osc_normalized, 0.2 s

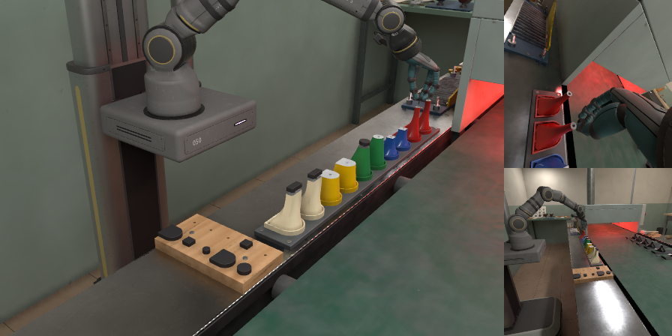R 534 363 885, 0 0 -100, 71 71 0, 5, tips 12 30 105, 19 47 106, 5 48 105. Base. Camera 966 -828 1277, -56 70 -44, 78 62 0

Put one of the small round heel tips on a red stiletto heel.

[-0.003, 0.001, -0.037, 0.000, 0.000, 0.000, 1.00, 0.000, 0.000, 0.000, 0.000, 0.000, 0.000, 0.000, 0.000, 0.000, 0.000, 0.000, 0.000]
